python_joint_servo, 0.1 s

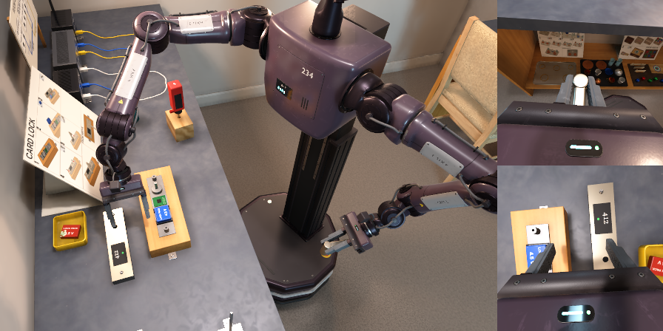R joints 94 33 -119 73 -38 21 -107, 624 -130 96, 17 43 -89, 92 -39 -1, 86. L joints 6 91 -109 123 57 7 -136, 218 290 30, 73 -38 -57, -46 -89 0, 23. Torso joints 758. Base. Camera 814 510 1066, -46 -45 -77, -74 67 5
right.servo_j([1.636, 0.572, -2.084, 1.275, -0.663, 0.375, -1.874])
right.gripper.move(0.086)
left.servo_j([0.110, 1.584, -1.904, 2.147, 0.998, 0.114, -2.368])
left.gripper.move(0.023)
torso.move(0.758)
base.move(0.000, 0.000, 0.000)

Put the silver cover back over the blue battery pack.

right.servo_j([1.466, 0.607, -2.015, 1.101, -0.418, 0.509, -1.968])
left.servo_j([0.110, 1.585, -1.905, 2.146, 0.998, 0.115, -2.367])
left.gripper.move(0.000)
